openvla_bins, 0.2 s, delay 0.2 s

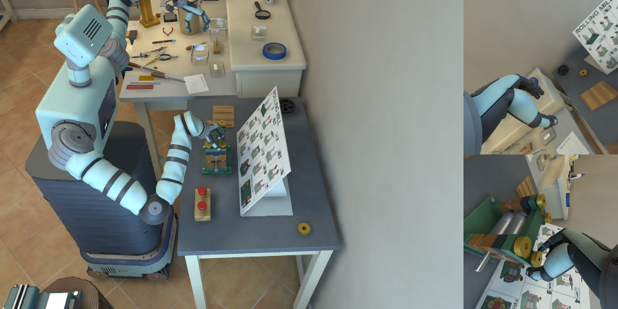R -37 -40 1297, 50 70 51, 34 -70 62, 23, tips 13 14 104, 13 64 105, 5 36 62. L -138 -505 1412, 0 66 76, -99 11 -9, 48, tips 13 -9 104, 17 -69 106, 4 -70 105. Base. Camera 1113, 0 -66 -75

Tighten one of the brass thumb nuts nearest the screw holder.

128 128 128 129 109 106 73 128 128 128 128 128 128 128 128 128 128 128 128 128 128 128 153 128 128 128 128 128 128 128 128 128 128 128 128
